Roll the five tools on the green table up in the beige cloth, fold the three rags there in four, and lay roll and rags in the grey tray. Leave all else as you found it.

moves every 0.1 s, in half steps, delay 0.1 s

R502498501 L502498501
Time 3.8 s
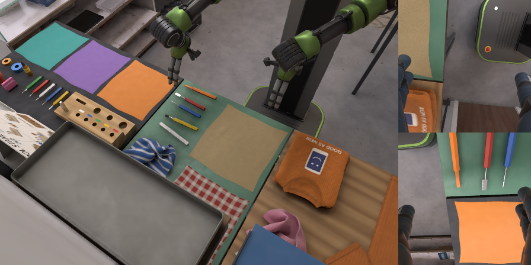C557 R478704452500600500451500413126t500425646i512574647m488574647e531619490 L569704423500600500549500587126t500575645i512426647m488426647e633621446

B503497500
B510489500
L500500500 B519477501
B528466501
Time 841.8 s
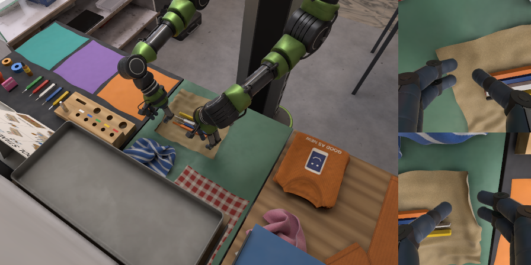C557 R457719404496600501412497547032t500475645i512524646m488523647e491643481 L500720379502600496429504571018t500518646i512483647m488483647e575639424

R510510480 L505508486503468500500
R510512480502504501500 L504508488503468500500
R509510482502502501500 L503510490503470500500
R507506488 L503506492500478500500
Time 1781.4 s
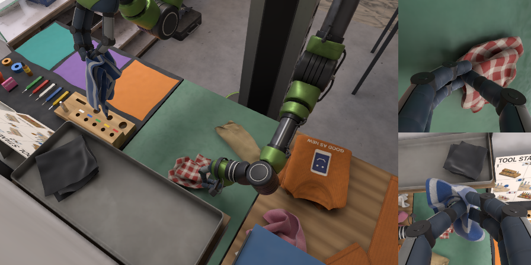C557 R442605364473581447414504550000t500495646i512510647m488508647e466636437 L501724341454588512427455552000t500505644i512500645m488494647e579654398

L532520484507500508500
L531518486507500508500
L523512490
hold
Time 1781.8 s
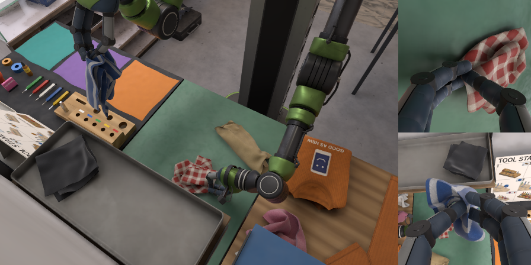C557 R442605364473581447414504550000t500495646i512510647m488508647e466636437 L506727339450586515429450550000t500505644i512500645m488494647e580651392

hold
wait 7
Lt500490495i500506496m500510495
L499496504t500500498i500496499m500501498
L496496505t500512501i500484501m500490500
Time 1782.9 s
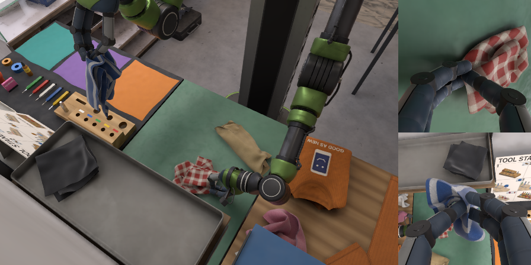C557 R442605364473581447414504550000t500495646i512510647m488508647e466636437 L506727338451586515429450550000t500505644i512500645m488494647e580651392

L496494505t500517502i500480502m500485500
L496494505t500517503i500483502m500484501
L498494506t500509501m500491500
L497494508t500503500
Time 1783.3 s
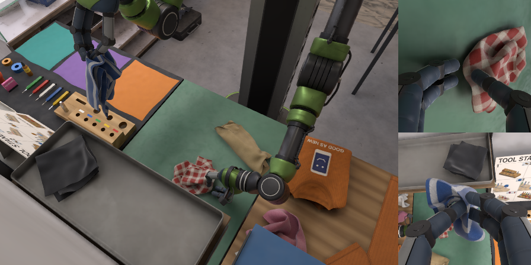C557 R442605364473581447414504550000t500495646i512510647m488508647e466636437 L505727339451586515429450550023t500521646i512481647m488480647e580651393

hold
L498496503
hold
hold
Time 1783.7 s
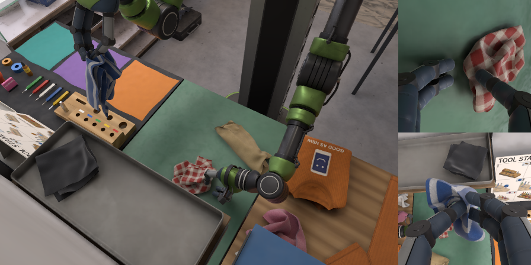C557 R442605364473581447414504550000t500495646i512510647m488508647e466636437 L505727339451586515429450550026t500522645i512479647m488479646e580652393

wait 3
L500496503
hold
L502496504
hold
hold
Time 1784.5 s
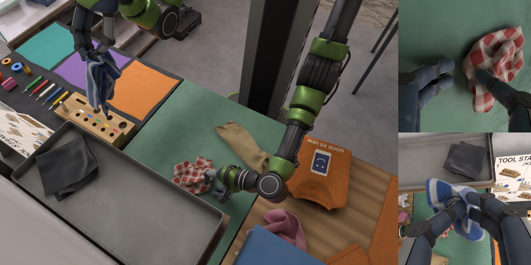C557 R442605364473581447414504550000t500495646i512510647m488508647e466636437 L505726340451586515429450550026t500522645i512479647m488479646e580652394

hold
R509496482501500498500 L506492499
R517492460502500497500 L510488497
R525490444504500495500 L515484496
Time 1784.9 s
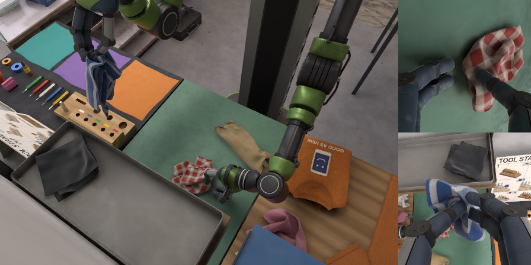C557 R442604363474581448414504550000t500495646i512510647m488508647e466635436 L505726339451586515429450550026t500522645i512479647m488479646e580652394

R527492441504500495500 L516484495
R527492441504500495500 L515482496
R526494442504500495500 L514480498
R527494441 L513480500
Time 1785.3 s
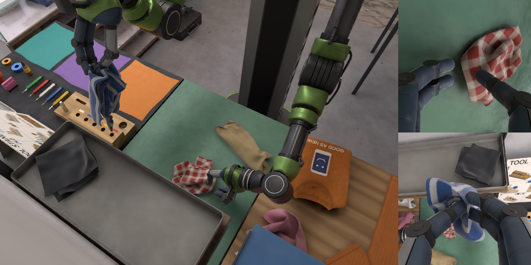C557 R447603352476583450414506551000t500495646i512510647m488508647e468631431 L507723338451586515429450550026t500522645i512479647m488479646e582653395

R527496441502498497500 L511478498
R530496440502498497500 L510478500
R530496440504500495500 L510478500
R531496439504500495500 L509478502
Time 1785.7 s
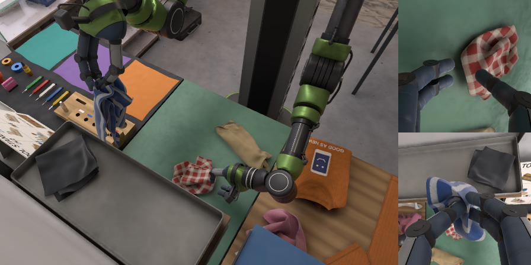C557 R452603340479585452414507550000t500495646i512509647m488508647e472624424 L509719338451586515429450550026t500522645i512479647m488479646e584655397

R531498439504500495500 L507476500
R531498439504498495500 L506474502494500498500
R533500437502498494500t500509496i500492497m500491497 L505472504488498493500
R537502435502498494500i500493497m500492497 L502472507482498491500
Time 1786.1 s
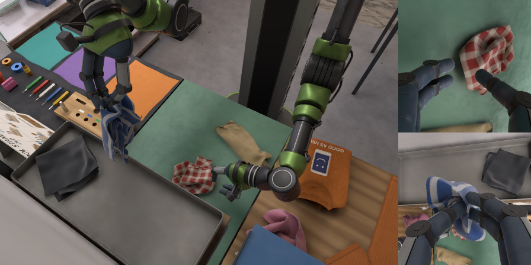C557 R457603328482587455414508550000t500495646i512509647m488508647e475618418 L511715338452587512428453551026t500522645i512479647m488479646e585657399

R538502433500500493500t500510495i500492496m500491496 L502470507480496490500
R541504433500500493500t500512494i500490496m500490495 L502468507480496490500
R539506432500500493500t500513493i500489495m500488495 L502466507480496490500
R540508435502498494500t500514493i500488495 L502466507480496490500
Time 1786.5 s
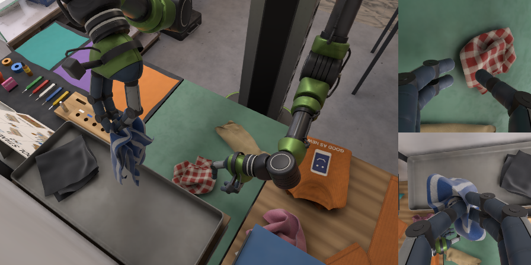C557 R464604316486589456414511550000t500495646i512509647m488508647e479611413 L511710338457590501425464555026t500522645i512479647m488479646e586660406

R536510437502498494500t500516492i500487495m500486494 L504466508479496491500
R533512443502498494500 L504466508479496491500
R530512447500500493500 L503466510482496491500
R526514452499500494500 L496464512480494490500
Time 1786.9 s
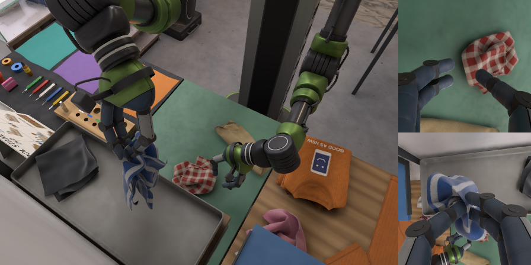C557 R470606305490590458414513549000t500495646i512509647m488508647e482602409 L512705339462592489421475557026t500522645i512479647m488479646e588663412

R524516458499498494500 L490464517479494491500
R520522460 L481464526476492492500
R517524465498498496500 L474466531477492490500
R517530468498498496500 L465464536477492490500
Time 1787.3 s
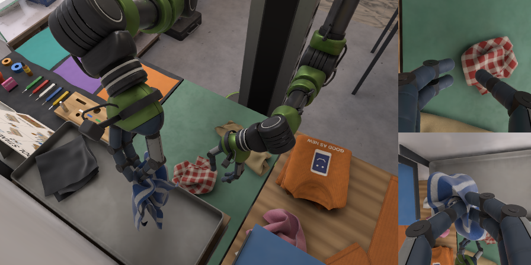C557 R474610298492590458414515549000t500495646i512509647m488508647e483597408 L510699341467592477418485556026t500522645i512479647m488479646e588664416

R513530472i500488494 L462466537477494490500
R510522483t500514493i500489495m500488495 L472474527484496495500
R505510494498500499500t500515492m500487494
Rt500511495i500492497m500490496
